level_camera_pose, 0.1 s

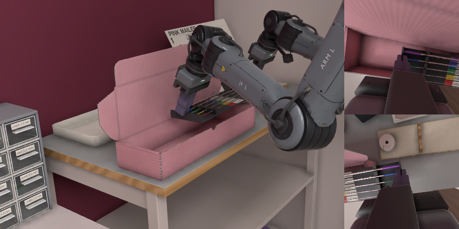R 248 345 1416, -33 90 27, 62 0 78, 3. L 9 345 1113, -34 90 28, 62 -1 78, 3. Base. Camera 464, -2 31 95, 100 5 0
R562586604467590527562500578003 L502586528466590528562499578003 B500500500

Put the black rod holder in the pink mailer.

R554586595467590527562500578000 L493586520466590528562500578000
